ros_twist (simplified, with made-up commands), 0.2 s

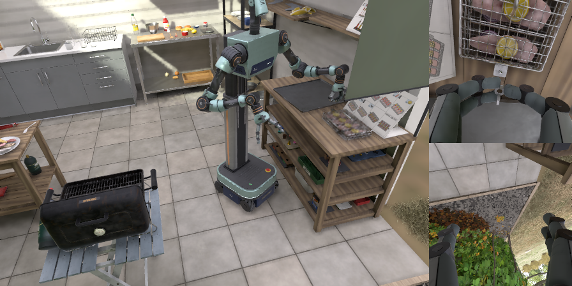R 429 -298 961, 57 0 -82, 46 83 32, 126, tips 0 -75 146, 12 74 147, -12 74 147. L 472 415 911, 0 0 -100, -41 -91 0, 4, tips 0 12 129, 12 -7 130, -12 -10 131. Base. Camera 1194 -1398 1870, -61 54 -58, 69 72 -6

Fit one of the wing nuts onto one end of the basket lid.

right_twist: {linear: {x: 0.000, y: 0.000, z: 0.000}, angular: {x: 0.00, y: 0.00, z: 0.00}}
right_gripper: {position: 0.126}
right_thumb: {thumb_x: 0.000, thumb_y: 0.000, thumb_z: 0.000}
right_index: {index_x: 0.000, index_y: 0.000, index_z: 0.000}
right_middle: {middle_x: 0.000, middle_y: 0.000, middle_z: 0.000}
left_twist: {linear: {x: -0.001, y: -0.001, z: -0.020}, angular: {x: 0.00, y: 0.00, z: 0.00}}
left_gripper: {position: 0.000}
left_thumb: {thumb_x: 0.000, thumb_y: 0.000, thumb_z: 0.000}
left_index: {index_x: 0.000, index_y: 0.000, index_z: 0.000}
left_middle: {middle_x: 0.000, middle_y: 0.000, middle_z: 0.000}
cmd_vel: {linear: {x: 0.000, y: 0.000}, angular: {z: 0.00}}
